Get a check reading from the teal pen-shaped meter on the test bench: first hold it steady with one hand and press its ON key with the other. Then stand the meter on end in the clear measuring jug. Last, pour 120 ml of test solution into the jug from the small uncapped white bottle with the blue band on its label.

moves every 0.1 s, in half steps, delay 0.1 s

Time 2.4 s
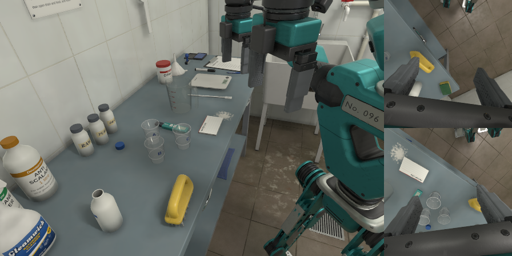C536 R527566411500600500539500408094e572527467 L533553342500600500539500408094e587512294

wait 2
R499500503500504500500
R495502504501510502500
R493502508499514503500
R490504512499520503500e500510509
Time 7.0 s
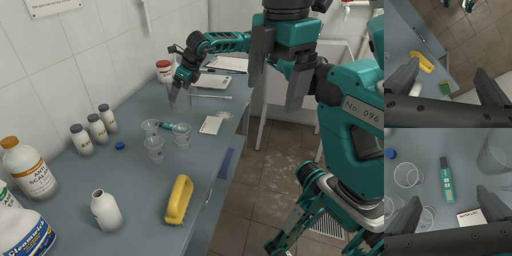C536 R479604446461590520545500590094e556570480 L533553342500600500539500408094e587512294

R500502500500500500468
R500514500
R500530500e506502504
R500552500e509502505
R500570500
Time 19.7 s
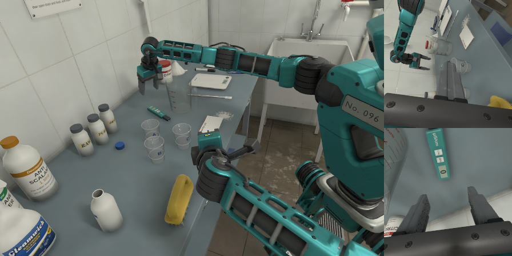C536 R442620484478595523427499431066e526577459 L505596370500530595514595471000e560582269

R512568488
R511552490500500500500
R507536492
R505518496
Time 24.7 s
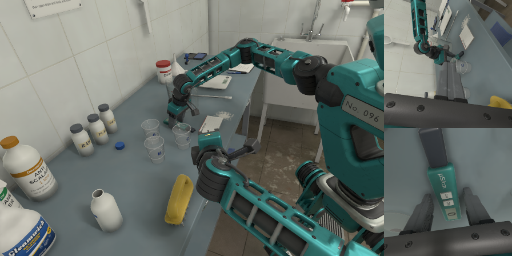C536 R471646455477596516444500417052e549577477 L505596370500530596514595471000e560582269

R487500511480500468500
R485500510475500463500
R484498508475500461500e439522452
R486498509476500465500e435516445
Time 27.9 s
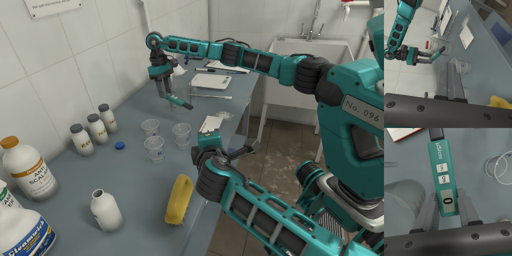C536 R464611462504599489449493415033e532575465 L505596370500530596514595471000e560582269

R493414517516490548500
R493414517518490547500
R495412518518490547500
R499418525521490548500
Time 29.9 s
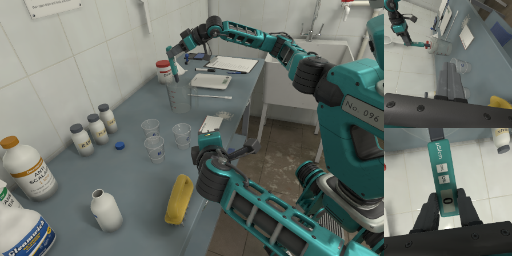C536 R470579491416548523473500404033e585578485 L505596370500530596514595471000e560582269

R496584500e513512498
R496580500
R494574501
R495566503
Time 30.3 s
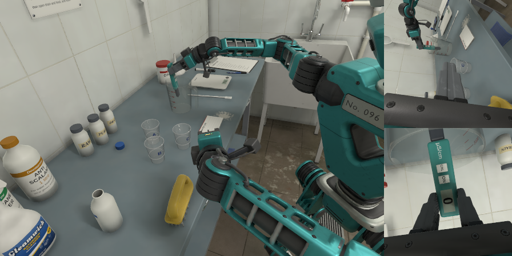C536 R468600491416548523474500404033e588580485 L505596370500530595514595471000e560582269

R494554501
R496540500
R498526501e500510500
R500516500e500508500
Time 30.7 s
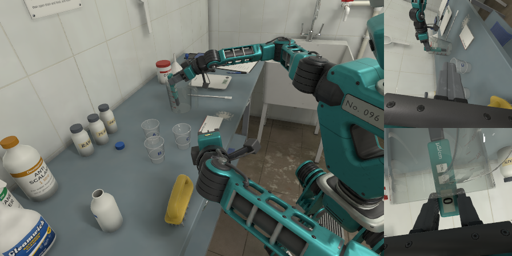C536 R467611492416548523474500404033e587581485 L505596370500530595514595471000e560582269

R500510500e500502500
R500504500e500500500
R500500500500500500510e500500500
Re500500500
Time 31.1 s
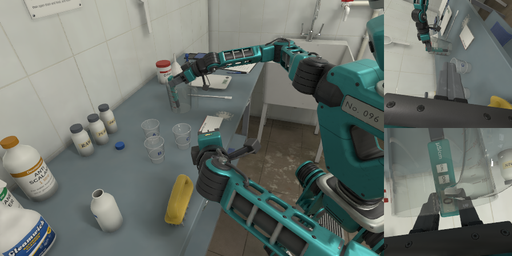C536 R467613492416548523474500404033e587582485 L505596370500530596514595471000e560582269

hold
hold
hold
hold
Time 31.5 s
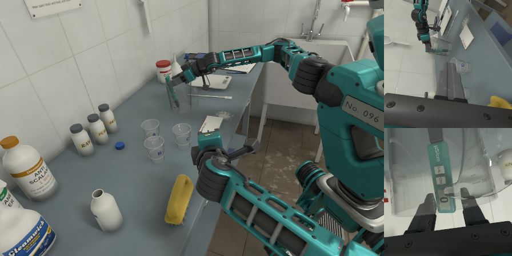C536 R467613492416549523474500404043e587582485 L505596370500530596514595471000e560582269

hold
R503492501
R506482499
R513468496
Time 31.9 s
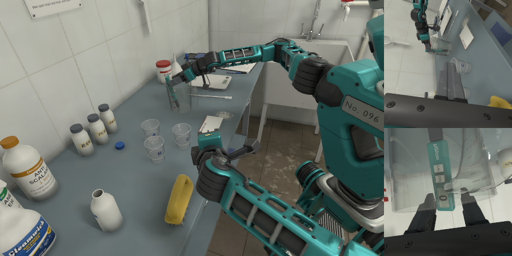C536 R467612492416548523474500404043e587582485 L505596370500530596514595471000e560582269

R518454496
R522442494e517496498
R522438491498500501540e521500498
R515448477491500500540e506498499
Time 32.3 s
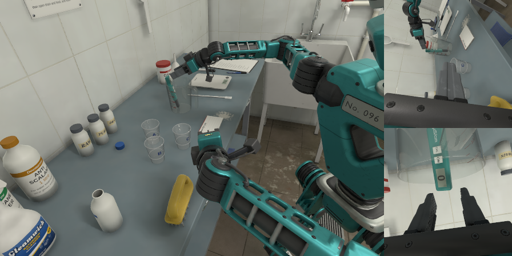C536 R472600490416548523474500404043e591580485 L505596370500530596514595471000e560582269

R505464460480502501540
R491480435468504502535
R479496415456506501500
R472502400448508498500
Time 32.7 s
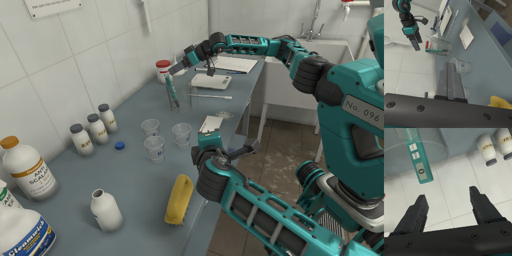C536 R472593479416551515471481406076e590580485 L505596370500530595514595471000e560582269

R473502393443508497500e446506499
R473502393443508497500e443508497
R472502391444510494500
R474502391446510489500
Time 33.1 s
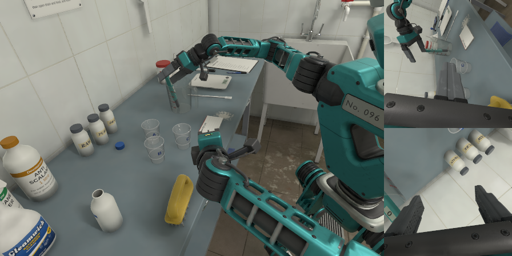C536 R465594456417556498465445424088e578581485 L505596370500530595514595471000e560582269

R474500392445510487500
R474502395445512487500
R473504393446512484500
R475508394448510481500
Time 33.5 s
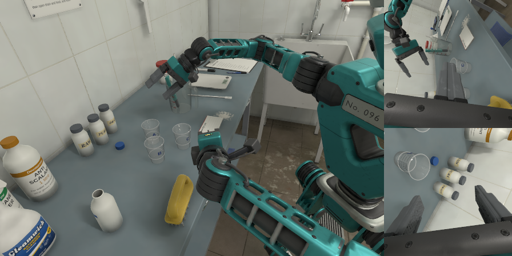C536 R460594435421559482454425452088e564578483 L505596370500530595514595471000e560582269

R476514396448512481500
R477522398449512478500
R477528398450512475500
R477532398451512473500
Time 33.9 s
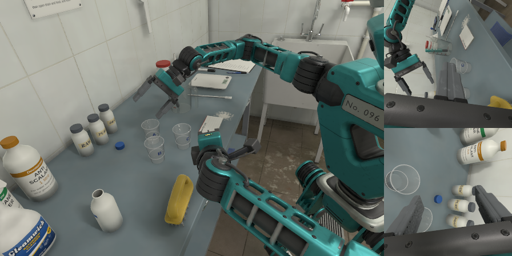C536 R454598408430560463437422493088e549574477 L505596370500530595514595471000e560582269

R477532398452512470500
R476532400454512469500
R476532400455512466500e442494448
R478530400457510465500
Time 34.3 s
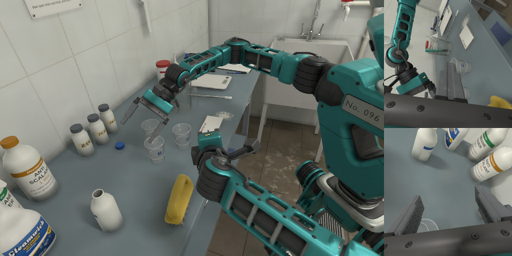C536 R448606385440559447422443525088e535573468 L505596370500530595514595471000e560582269

R478528400458510465500
R479534401461510461500
R478534404464510462500
R480542417469508468500
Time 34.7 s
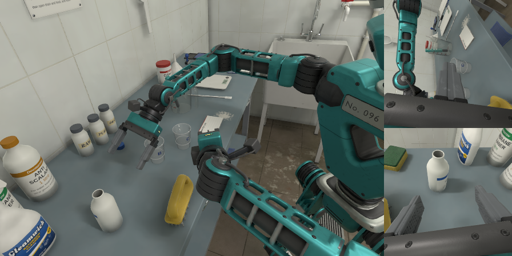C536 R443613363452556433413478544088e522574454 L505596370500530595514595471000e560582269

R482550431477506476500
R484560452486504485500
R488564470
R492552484
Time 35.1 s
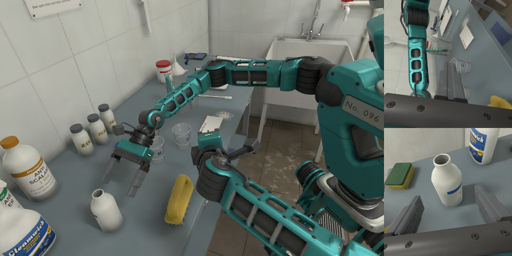C536 R439625349458553426413500550088e515582441 L505596370500530595514595471000e560582269

R496534491500500500500
R496518497
hold
hold
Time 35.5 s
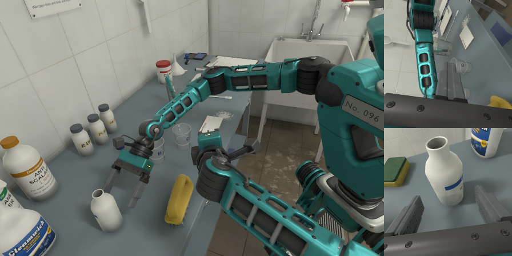C536 R438632347458553426413500550088e514587437 L505596370500530595514595471000e560582269

hold
hold
R494506492
R489514481
R482522468
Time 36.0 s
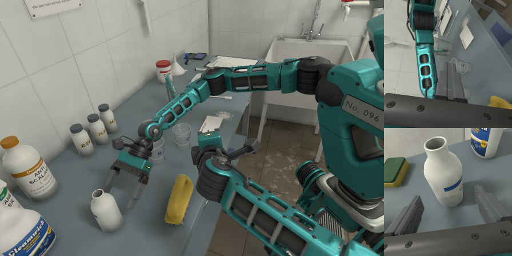C536 R437633346458553426413500550088e513588436 L505596370500530595514595471000e560582269

R476526460
R476528460
R480524468
R487518477
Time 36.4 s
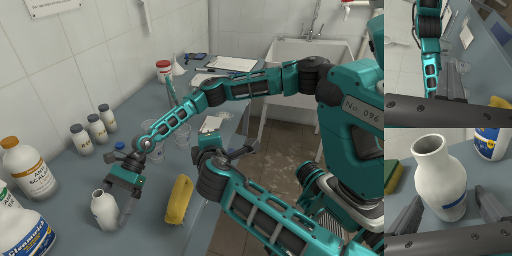C536 R432638338458553426413500549088e511593425 L505596370500530595514595471000e560582269

R494510487
R497504495
hold
hold
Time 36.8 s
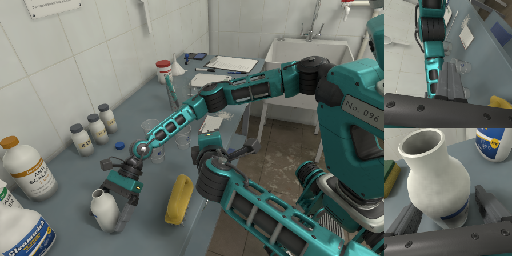C536 R431640335458553426413500550088e511595420 L505596370500530595514595471000e560582269

R500500500500500500494
hold
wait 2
R500500500500500500494
hold
